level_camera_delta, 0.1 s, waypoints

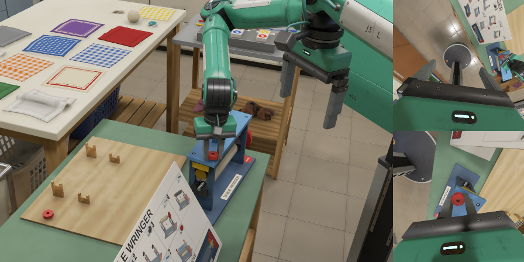R 80 780 1054, 0 100 2, -98 0 -19, 29. L 216 406 710, 0 100 0, -48 0 88, 110. Base. Camera 999, 2 55 83, 100 -4 0

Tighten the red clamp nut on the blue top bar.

R504500491498555499471 L501500498500500500500 B500500500
